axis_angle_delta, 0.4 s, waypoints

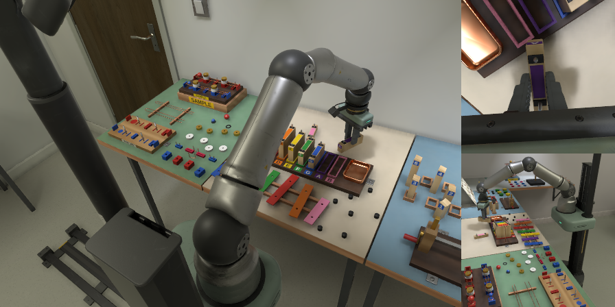R 674 -80 77, 0 0 -100, 48 88 0, 19. Base. Camera -235 -284 810, 59 48 -65, 55 -83 -12

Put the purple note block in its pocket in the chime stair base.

position: -8.3 4.0 0.0; rotation: 0.00 0.00 1.00 26.2; gripper: 1.1
base: 0.0 0.0 0.0
